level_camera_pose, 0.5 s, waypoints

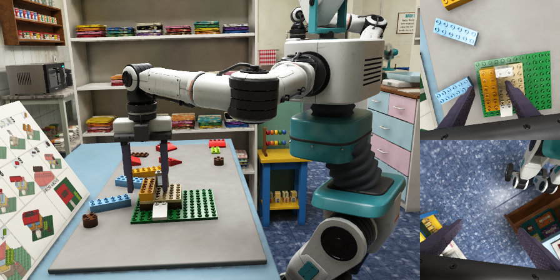R 368 141 1573, 0 100 0, -62 0 -78, 128. L -159 320 820, 0 100 0, 100 0 7, 71. Base. Camera 1222, -1 25 97, 100 3 0
R592535643500600500438500422128 L460580455500600500600500507071 B500500500

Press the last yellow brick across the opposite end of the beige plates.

L460580455500600499600500507113
